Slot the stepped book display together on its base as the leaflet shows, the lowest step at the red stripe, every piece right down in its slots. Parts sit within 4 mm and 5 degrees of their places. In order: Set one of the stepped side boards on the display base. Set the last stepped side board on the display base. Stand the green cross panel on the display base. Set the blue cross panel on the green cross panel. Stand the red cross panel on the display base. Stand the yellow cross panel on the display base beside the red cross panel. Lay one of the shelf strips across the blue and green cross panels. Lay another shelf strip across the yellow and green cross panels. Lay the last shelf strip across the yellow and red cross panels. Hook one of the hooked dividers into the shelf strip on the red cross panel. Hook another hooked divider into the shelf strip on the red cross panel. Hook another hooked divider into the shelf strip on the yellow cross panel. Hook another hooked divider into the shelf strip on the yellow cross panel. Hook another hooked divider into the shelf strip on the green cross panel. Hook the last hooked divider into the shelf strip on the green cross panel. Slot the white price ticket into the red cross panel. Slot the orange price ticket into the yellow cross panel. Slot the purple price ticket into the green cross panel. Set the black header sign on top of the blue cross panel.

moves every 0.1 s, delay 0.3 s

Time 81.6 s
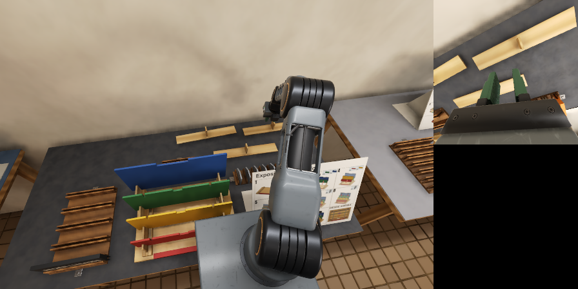C554 R571681418500595533600500499027e556584338

R508517511504494501500
R504510505
R501505502
hold
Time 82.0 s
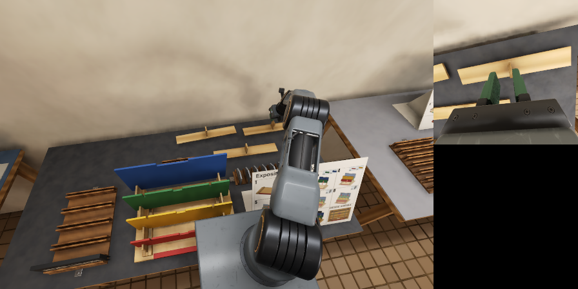C555 R579692428493591540599500517027e561599341

hold
hold
R500508500
R500516500
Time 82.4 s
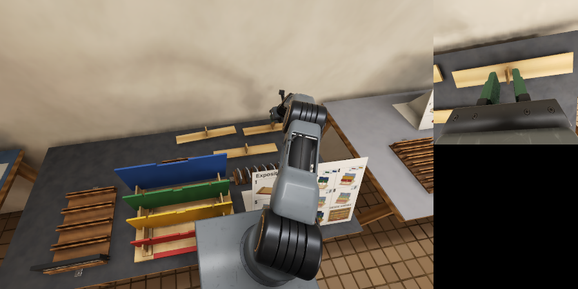C555 R580694429492591541598500518027e561601342

R500522500
R500522501
R500517500
R500511500
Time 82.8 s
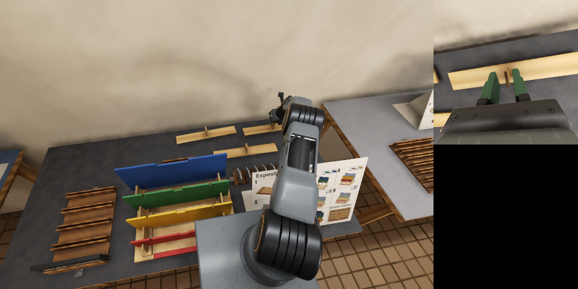C555 R580700429492591541598500518027e562606342

R500505500
hold
R500500500
R500500500500500500473
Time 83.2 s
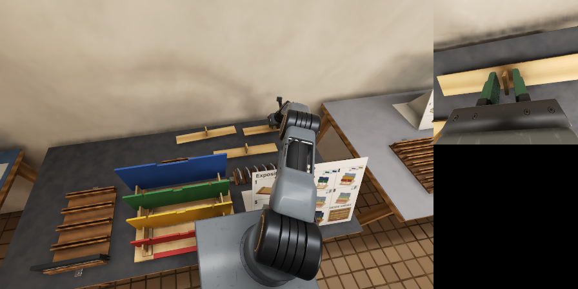C555 R580705429492591541598500518027e562611343

hold
hold
hold
hold
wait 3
